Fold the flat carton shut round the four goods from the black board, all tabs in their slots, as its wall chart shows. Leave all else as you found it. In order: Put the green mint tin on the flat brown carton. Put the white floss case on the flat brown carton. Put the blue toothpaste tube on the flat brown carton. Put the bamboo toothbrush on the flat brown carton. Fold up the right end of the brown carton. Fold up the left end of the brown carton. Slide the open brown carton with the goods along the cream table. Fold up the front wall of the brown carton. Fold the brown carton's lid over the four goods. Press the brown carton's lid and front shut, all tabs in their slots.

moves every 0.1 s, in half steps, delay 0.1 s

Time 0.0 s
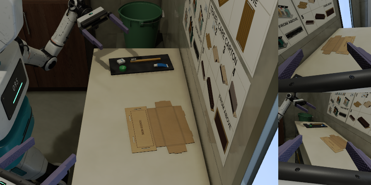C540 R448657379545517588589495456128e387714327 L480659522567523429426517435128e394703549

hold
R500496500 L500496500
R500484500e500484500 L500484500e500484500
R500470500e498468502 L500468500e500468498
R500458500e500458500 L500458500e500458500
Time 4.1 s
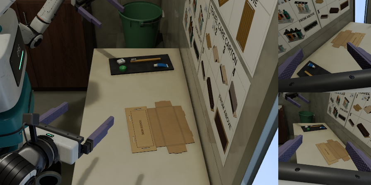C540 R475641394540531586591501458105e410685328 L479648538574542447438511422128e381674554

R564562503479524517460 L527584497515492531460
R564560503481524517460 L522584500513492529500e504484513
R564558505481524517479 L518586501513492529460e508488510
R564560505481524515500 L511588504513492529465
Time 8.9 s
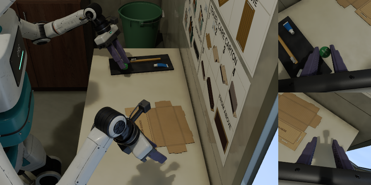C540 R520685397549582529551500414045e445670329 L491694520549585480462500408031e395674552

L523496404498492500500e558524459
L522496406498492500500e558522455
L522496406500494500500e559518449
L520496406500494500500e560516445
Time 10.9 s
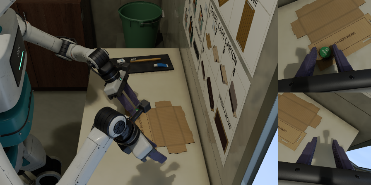C540 R520685397549582530551500414045e445670329 L504707465552584487477499403045e426676530

hold
hold
hold
hold
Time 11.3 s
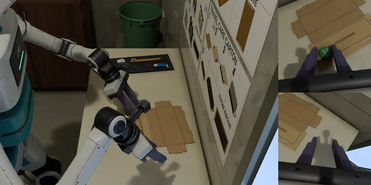C540 R520685397549582530551500414045e445670329 L504707465552584487477499403041e426676530

hold
hold
L500472500
L499442506500498500500
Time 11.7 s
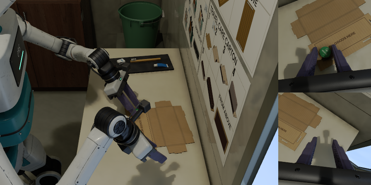C540 R520685397549582530551500414045e445670329 L504704465552584487477499403041e427676529

L494428523500492500500
L488430545500486500517e517458531
L482454570500480500500e497458552
L477482589502476500500e474462567
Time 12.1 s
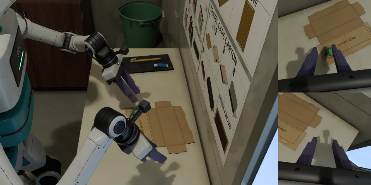C540 R520685397549582530551500414045e445670329 L502691475554584493487500401041e429668536

L473498597500474502500e458472566
L473502597500474502500
L473504597500474500500
L473504597500472500500
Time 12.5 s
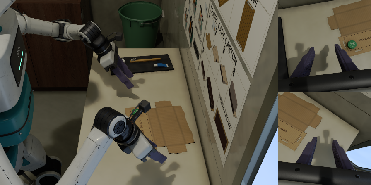C540 R520685397549582530551500414045e445670329 L496690497554584503507499400058e418664550

L473504597502472500500
L473504597502474500500
L473504597500474500500
L473504597500474500500
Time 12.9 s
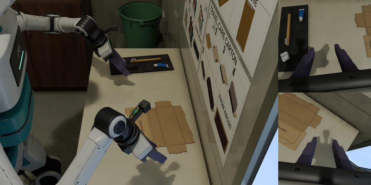C540 R520685397549582530551500414045e445670329 L490691519552584514528499404058e404660559

L473504597502474500500
L472504595502474500500
L475502587500476500500
L479502577500478500500
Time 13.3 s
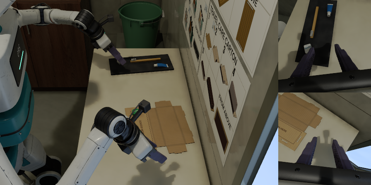C540 R520685397549582530551500414045e445670329 L484692537549584524544499410058e394654565

L481502562502482500500
L486502546502488500500
L494500525500494500500
hold
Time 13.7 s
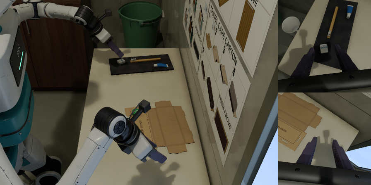C540 R520685397549582530551500414045e445670329 L481692550546584529554499416058e386648568

L500500502
hold
L502504500
L509522506
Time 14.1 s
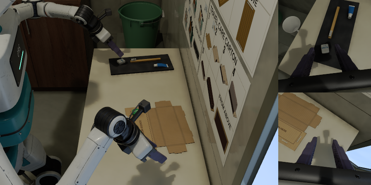C540 R520685397549582530551500414045e445670329 L481693550546584529554499416058e386648568

L516542511502498502500
L518548511
L514546511
L509538506
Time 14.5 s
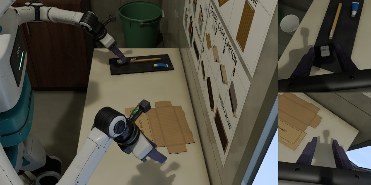C540 R520685397549582530551500414045e445670329 L484703552545584530555501417058e387652566

L506528503
L504516503
hold
hold
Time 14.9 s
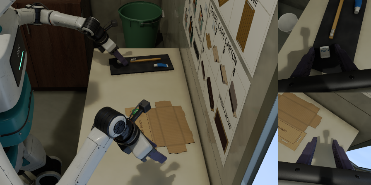C540 R520685397549582530551500414045e445670329 L485707553545584530555501417058e387654566

L498500498500500500465
hold
L500500500
hold
